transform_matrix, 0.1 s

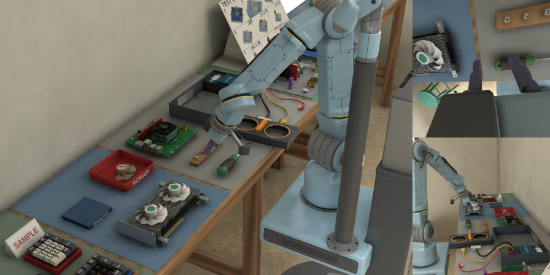R 334 243 98, 41 9 -91, 8 -99 -7, 44. Camera -427 1463 1017, 45 -72 -52, -85 -52 -2
matrix: 0.907 0.082 0.414 0.334 0.047 -0.995 0.094 0.243 0.419 -0.066 -0.905 0.098; gripper: 0.044

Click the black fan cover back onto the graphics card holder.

matrix: 0.893 -0.206 0.400 0.334 -0.216 -0.976 -0.021 0.190 0.395 -0.068 -0.916 0.097; gripper: 0.027
